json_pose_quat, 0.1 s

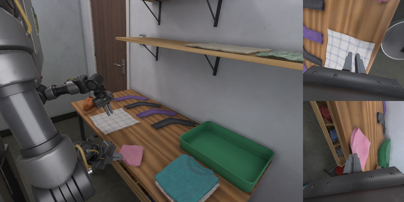R 363 -96 22, 77 16 -62, 60 13 79, 3. L 402 178 116, 32 0 -95, -93 -20 -31, 10. Base. Camera 183 -663 585, 47 78 -41, 87 -49 5
{"right": {"position": [0.363, -0.096, 0.022], "rotation": [0.276, 0.566, 0.699, 0.340], "gripper": 0.003}, "left": {"position": [0.402, 0.178, 0.116], "rotation": [0.102, -0.764, 0.625, -0.124], "gripper": 0.010}, "base": [0.000, 0.000, 0.000]}

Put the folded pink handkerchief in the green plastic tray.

{"right": {"position": [0.366, -0.097, 0.039], "rotation": [0.276, 0.566, 0.699, 0.339], "gripper": 0.000}}
